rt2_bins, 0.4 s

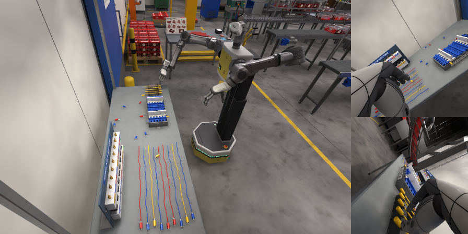R 679 -241 77, 48 30 -82, -1 94 34, 9, tips 15 32 134, 17 69 135, 7 47 79, -11 43 71. L 406 539 403, 0 0 -100, -100 0 0, 104, tips 9 10 133, 25 -112 135, 6 -113 135, -11 -113 131. Base. Camera 834 1369 1066, -16 -72 -68, -99 16 5

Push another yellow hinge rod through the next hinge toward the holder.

0 129 128 120 130 128 128 232 128 128 128 128 128 128 128 128 128 128 128 128 127 128 128 128 128 128 0 128 128 128 128 128 128 128 128 128 128 128 128 128 128 128
